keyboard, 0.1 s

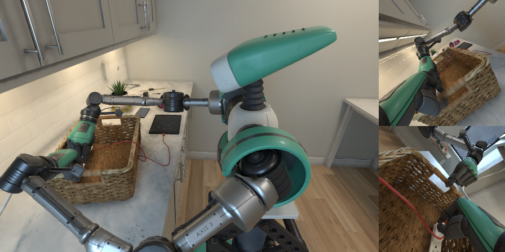R -379 475 633, -17 98 -9, -1 -9 -100, 0, tips 13 41 124, 16 54 126, 6 44 70, -10 41 62, -22 40 56. L -339 440 506, -2 94 34, 5 34 -94, 0, tips 16 -37 124, 16 -61 125, 7 -44 67, -9 -40 59, -21 -40 53. Base. Camera 1494, 0 47 88, 100 -1 0

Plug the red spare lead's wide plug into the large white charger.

L> w1 x1 middle 0 0 -1 ring -1 0 -1 little 0 -1 0
